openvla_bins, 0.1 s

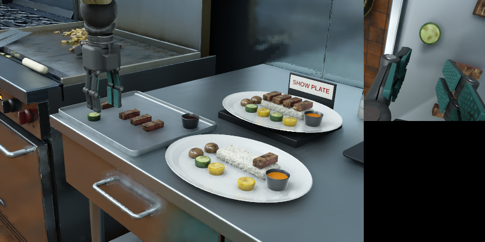R -198 -50 1183, -1 93 37, 76 -23 61, 48. Camera 458, 2 -93 -37

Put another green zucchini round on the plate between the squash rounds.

121 129 136 128 128 128 109
